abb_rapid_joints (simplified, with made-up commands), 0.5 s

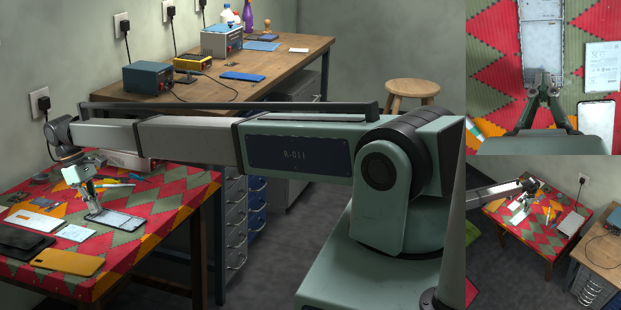R joints 20 77 289 264 -6 -100 -17, 885 -331 20, -40 3 -92, 6 100 1, 0. Torso joints 564. Base. Camera -46 848 797, 37 -84 -39, -91 -41 0
MoveAbsJ [20.1,77.0,289.4,263.7,-6.2,-99.8,-16.9], v10, fine, tool0;
g_MoveTo 0.0;
Set_torso [564.0];
Set_base [0.0,0.0,0.0];

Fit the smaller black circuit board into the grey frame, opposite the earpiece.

MoveAbsJ [19.1,79.0,277.9,252.5,-5.6,-100.6,-16.0], v100, fine, tool0;
Set_base [0.0,-0.1,0.0];
